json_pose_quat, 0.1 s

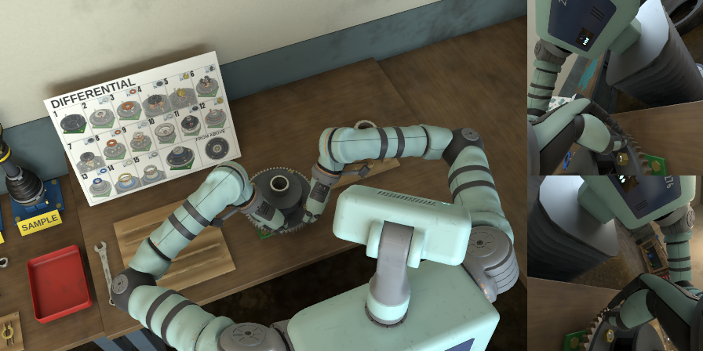R 391 -24 94, 12 12 -98, -71 71 0, 0, tips 13 30 104, 13 48 105, 5 37 63. L 393 71 94, 12 -12 -99, 71 70 0, 0, tips 12 -30 105, 14 -48 105, 6 -36 63. Base. Camera -86 269 1180, 49 -18 -85, -37 -93 -1
{"right": {"position": [0.391, -0.024, 0.094], "rotation": [0.080, -0.380, 0.921, 0.033], "gripper": 0.000, "thumb": [0.013, 0.030, 0.104], "index": [0.013, 0.048, 0.105], "middle": [0.005, 0.037, 0.063]}, "left": {"position": [0.393, 0.071, 0.094], "rotation": [0.079, 0.385, 0.919, -0.034], "gripper": 0.000, "thumb": [0.012, -0.030, 0.105], "index": [0.014, -0.048, 0.105], "middle": [0.006, -0.036, 0.063]}, "base": [0.000, 0.000, 0.000]}

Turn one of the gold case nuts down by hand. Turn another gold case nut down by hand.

{"right": {"position": [0.400, -0.031, 0.094]}, "left": {"position": [0.397, 0.071, 0.094], "thumb": [0.013, -0.030, 0.105]}}
